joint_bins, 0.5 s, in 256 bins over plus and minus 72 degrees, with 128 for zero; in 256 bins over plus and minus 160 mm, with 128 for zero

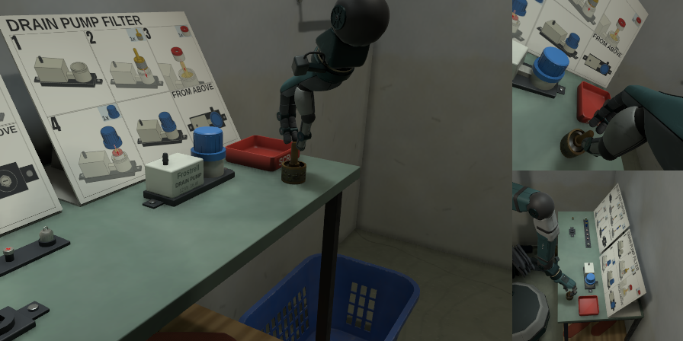R joints 16 78 111 -48 0, 494 -111 895, 5 -1 -100, 96 -28 5, 18, tips 16 30 125, 21 64 125, 4 63 125. Torso joints 935. Base. Camera -42 487 1122, 68 -65 -33, -68 -73 2

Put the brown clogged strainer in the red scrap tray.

128 132 124 128 128 37 127 129 128 128 127 128 128 127 127 128 128 128 128
